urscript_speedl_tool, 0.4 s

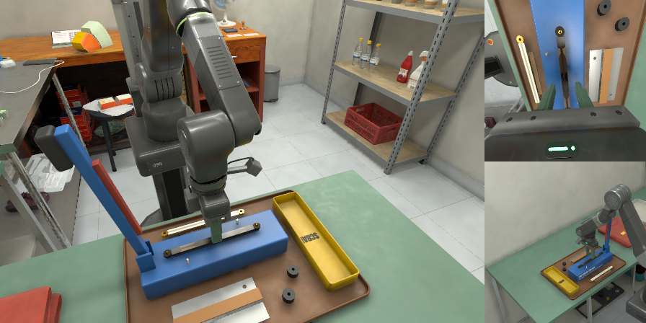R -64 460 387, 0 100 0, 35 0 -94, 39. Base. Camera 573, 0 59 80, 100 1 0

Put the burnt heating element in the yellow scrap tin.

speedl(in_tool([-0.001, -0.002, 0.066, 0.00, 0.00, 0.00]), a=5)
rq_move(188)
set_base([0.000, 0.000, 0.000])
